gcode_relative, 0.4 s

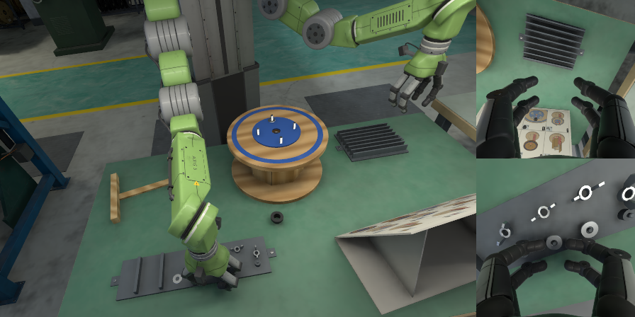R 549 -318 12, 0 0 -100, 60 80 0, 27, tips 18 -21 131, 18 21 131, -18 20 130, -18 -21 131. L 429 364 210, -1 0 -100, 9 100 0, 55, tips 18 36 147, 18 -36 147, -18 -36 147, -18 36 147. Base. Camera 841 -327 660, -68 25 -68, 42 90 -9

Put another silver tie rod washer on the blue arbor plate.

T1 G91 G1 X0.0 Y0.0 Z0.0 A0.0 B0.0 C0.0 S17.0
T1 M100 (thumb) 0.0 4.0 0.0
T1 M100 (index) 0.0 -6.2 0.0
T1 M100 (middle) 0.0 -4.9 1.7
T1 M100 (ring) 0.0 4.7 0.2
T2 G91 G1 X0.0 Y0.0 Z0.0 A0.0 B0.0 C0.0 S55.7
